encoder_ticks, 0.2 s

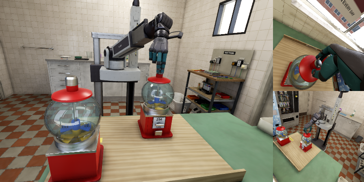R joints -22 108 112 -24 -81 42, 678 188 312, -1 0 -100, 93 -36 -1, 39, tips 15 21 122, 24 75 124, 6 75 123, -8 29 70, -17 31 62. Torso joints 655. Base. Camera 1234 -17 401, -93 17 -32, 16 98 6
1797,3273,112,1771,1131,2522,39,15,21,122,24,75,124,6,75,123,-8,29,70,-17,31,62,655,0,0,2048

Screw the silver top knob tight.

1853,3280,94,1963,1223,2197,37,15,21,122,24,74,123,6,73,123,-9,29,75,-17,31,67,655,0,0,2048
